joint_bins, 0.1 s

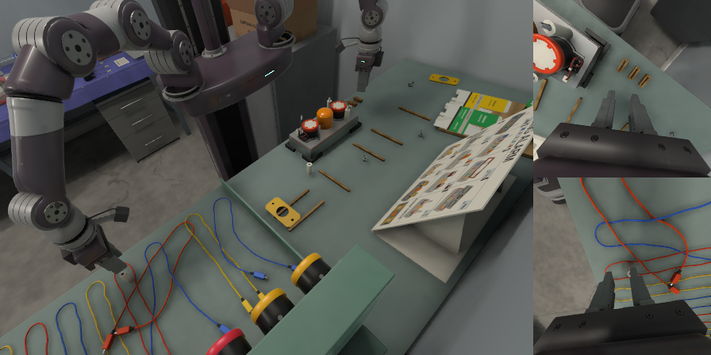R joints 55 46 23 68 0 44 36, 340 -586 76, 0 1 -100, 100 -2 0, 29. L joints 25 15 35 110 0 20 -1, 340 320 101, 0 0 -100, -41 91 0, 26. Torso joints 766. Base. Camera 805 -417 618, -56 34 -75, 64 76 -13

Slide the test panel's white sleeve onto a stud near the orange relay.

127 131 127 125 128 129 129 79 128 128 128 128 128 128 128 72 128 128 128 128
